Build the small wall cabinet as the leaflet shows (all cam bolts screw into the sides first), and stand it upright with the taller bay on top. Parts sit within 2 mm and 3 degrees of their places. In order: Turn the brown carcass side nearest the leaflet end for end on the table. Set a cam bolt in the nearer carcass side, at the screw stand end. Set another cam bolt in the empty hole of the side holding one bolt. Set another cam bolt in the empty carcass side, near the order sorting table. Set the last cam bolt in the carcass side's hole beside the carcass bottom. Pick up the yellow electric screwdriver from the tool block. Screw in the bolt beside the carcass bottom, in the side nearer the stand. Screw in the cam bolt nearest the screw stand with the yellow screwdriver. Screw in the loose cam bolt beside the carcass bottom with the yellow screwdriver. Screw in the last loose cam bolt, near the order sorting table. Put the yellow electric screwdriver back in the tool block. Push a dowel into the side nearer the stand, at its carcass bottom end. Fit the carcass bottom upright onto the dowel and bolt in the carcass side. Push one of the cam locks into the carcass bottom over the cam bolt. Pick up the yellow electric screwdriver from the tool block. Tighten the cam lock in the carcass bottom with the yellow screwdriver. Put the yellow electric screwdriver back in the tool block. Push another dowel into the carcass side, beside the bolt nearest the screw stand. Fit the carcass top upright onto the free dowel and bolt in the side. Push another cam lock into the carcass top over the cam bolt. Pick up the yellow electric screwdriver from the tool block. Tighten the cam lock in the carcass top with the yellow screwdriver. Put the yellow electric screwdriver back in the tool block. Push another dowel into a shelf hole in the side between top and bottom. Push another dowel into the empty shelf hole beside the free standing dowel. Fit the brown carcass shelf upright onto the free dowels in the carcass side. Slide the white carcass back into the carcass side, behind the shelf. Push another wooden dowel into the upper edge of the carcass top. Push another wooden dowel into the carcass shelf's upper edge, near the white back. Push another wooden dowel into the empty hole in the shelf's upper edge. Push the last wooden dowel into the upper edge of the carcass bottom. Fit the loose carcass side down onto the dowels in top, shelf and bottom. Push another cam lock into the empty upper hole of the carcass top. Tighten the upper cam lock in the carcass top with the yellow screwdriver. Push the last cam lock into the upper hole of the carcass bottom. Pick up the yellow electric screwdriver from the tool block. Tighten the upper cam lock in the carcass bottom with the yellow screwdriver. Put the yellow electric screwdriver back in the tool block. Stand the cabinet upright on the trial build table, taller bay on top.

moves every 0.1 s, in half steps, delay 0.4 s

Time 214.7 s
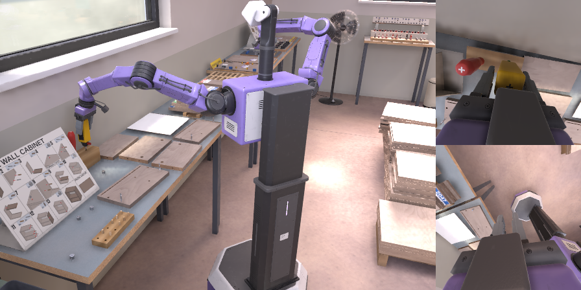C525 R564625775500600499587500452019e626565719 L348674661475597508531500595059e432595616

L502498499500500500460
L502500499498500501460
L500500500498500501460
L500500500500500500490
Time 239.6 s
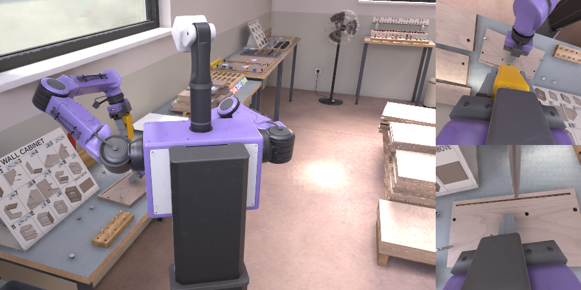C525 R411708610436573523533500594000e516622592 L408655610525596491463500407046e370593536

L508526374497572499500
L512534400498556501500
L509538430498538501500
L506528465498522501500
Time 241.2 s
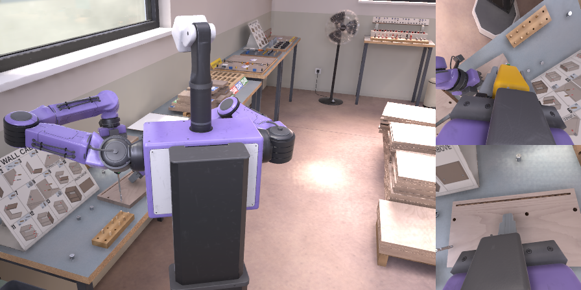C525 R411708610436573523533500594000e516622592 L409666571512596476410500456046e358610514

hold
hold
hold
hold
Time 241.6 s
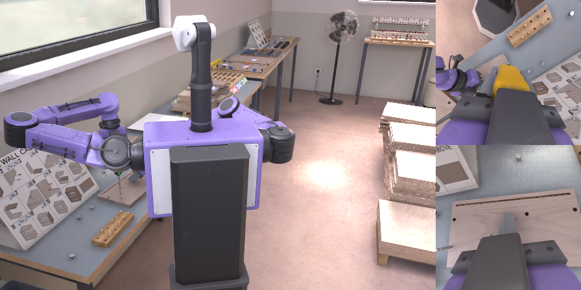C525 R411708610436573523533500594000e516622592 L409667571512596476410500456046e358610514

hold
hold
hold
hold
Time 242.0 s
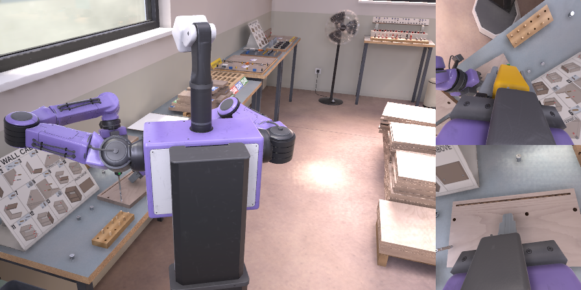C525 R411708610436573523533500594000e516623592 L409667571512596476410500455046e358610514

L497510503
L497514503
L497516503
L496518501
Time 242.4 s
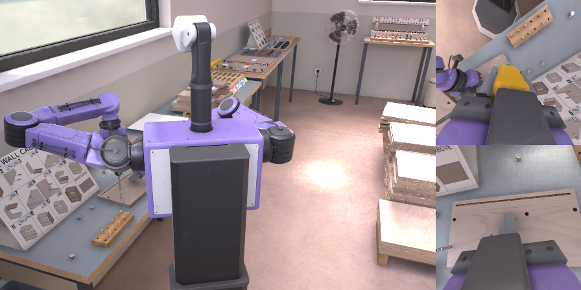C525 R411708610436573523533500594000e516623592 L409668571512596476410500455046e358610514

hold
L496518501
hold
L497518503
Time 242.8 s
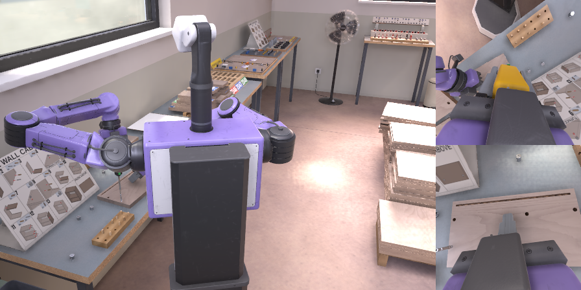C525 R411708610436573523533500594000e516623592 L409668571512596476411500455046e358610514

L497518503
hold
L496518501
L496518501
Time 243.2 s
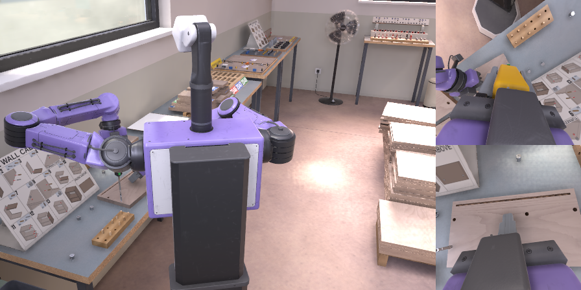C525 R411708610435573523533500594000e516623592 L409668571512596476411500455046e358610514

hold
L496518501
hold
L497518503
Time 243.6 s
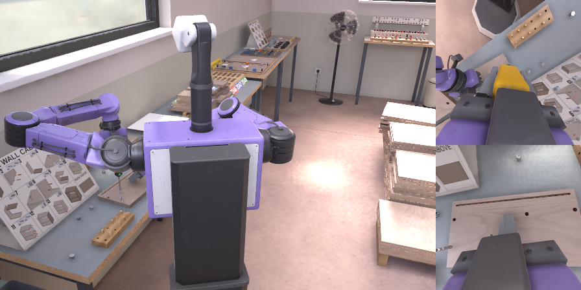C525 R411708610435573523533500594000e516623592 L409668571512596476411500455046e358610515

hold
L497518503
L496518501
L496518501
